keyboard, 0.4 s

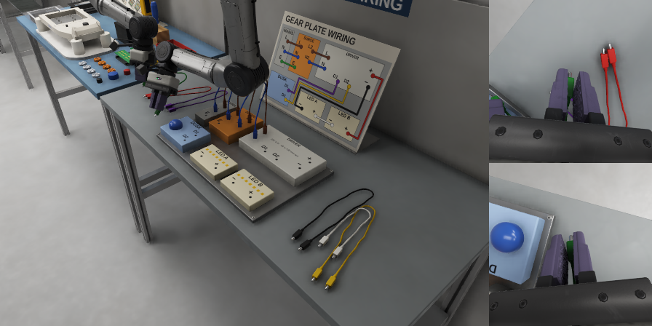R -301 633 1117, -27 79 -55, -90 0 44, 11. L -377 600 1269, -18 98 -12, 20 15 97, 11. Base. Camera 714, -1 62 79, 100 1 0

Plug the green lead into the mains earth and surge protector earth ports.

R> d44 r24 s19 i22 q5 l9 x11 L> d48 r12 s33 i3 q7 l21 x11
